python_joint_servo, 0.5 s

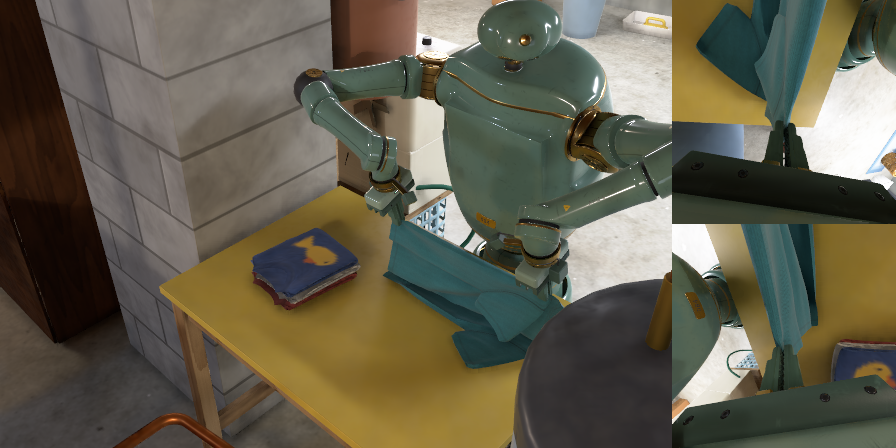R joints 109 26 -98 111 -102 104 -44, 388 -76 164, -32 -2 -95, 95 6 -32, 3. L joints -25 128 23 125 143 -81 -20, 362 305 165, -32 -2 -95, -94 -7 32, 4. Torso joints 218. Base. Camera 1352 867 1098, -52 -63 -58, -76 65 -3
right.servo_j([1.898, 0.455, -1.715, 1.935, -1.785, 1.819, -0.766])
right.gripper.move(0.003)
left.servo_j([-0.440, 2.232, 0.403, 2.177, 2.504, -1.418, -0.341])
left.gripper.move(0.004)
torso.move(0.218)
base.move(0.000, 0.000, 0.000)

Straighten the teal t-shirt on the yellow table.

right.servo_j([1.885, 0.462, -1.705, 1.983, -1.770, 1.819, -0.724])
right.gripper.move(0.000)
left.servo_j([-0.416, 2.221, 0.378, 2.223, 2.514, -1.428, -0.324])
